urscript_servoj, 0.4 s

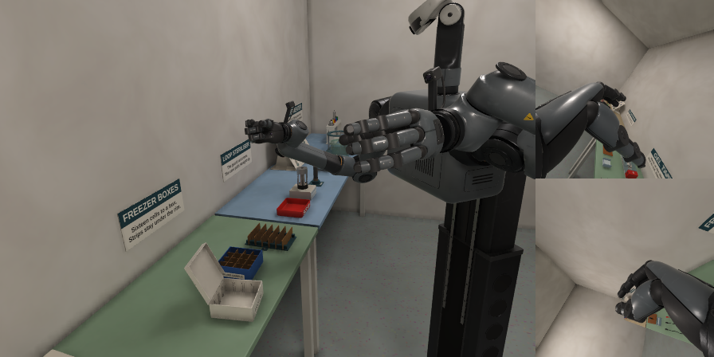R joints -8 35 12 125 -80 27 -125, 499 -196 563, 30 89 33, 95 -29 -9, 1, tips 17 34 124, 25 59 125, 6 44 75, -13 40 67. L joints -33 75 64 141 -143 58 -49, 485 351 634, 94 -31 -17, -34 -91 -24, 96, tips 17 13 122, 29 -106 123, 6 -107 125, -18 -107 121. Torso joints 780. Camera 711 795 757, -21 -92 -33, -97 25 -7
servoj([-0.1317, 0.6027, 0.2150, 2.1830, -1.3937, 0.4754, -2.1787]) # right
rq_move(251) # right
set_thumb([0.017, 0.034, 0.124]) # right
set_index([0.025, 0.059, 0.125]) # right
set_middle([0.006, 0.044, 0.075]) # right
set_ring([-0.013, 0.040, 0.067]) # right
servoj([-0.5784, 1.3107, 1.1123, 2.4657, -2.4880, 1.0048, -0.8636]) # left
rq_move(0) # left
set_thumb([0.017, 0.013, 0.122]) # left
set_index([0.029, -0.106, 0.123]) # left
set_middle([0.006, -0.107, 0.125]) # left
set_ring([-0.018, -0.107, 0.121]) # left
set_torso([0.780])

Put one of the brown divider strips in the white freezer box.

servoj([-0.2253, 0.5785, 0.1413, 2.0989, -1.2543, 0.2788, -1.6808]) # right
set_thumb([0.017, 0.033, 0.123]) # right
set_index([0.024, 0.059, 0.125]) # right
set_middle([0.006, 0.043, 0.075]) # right
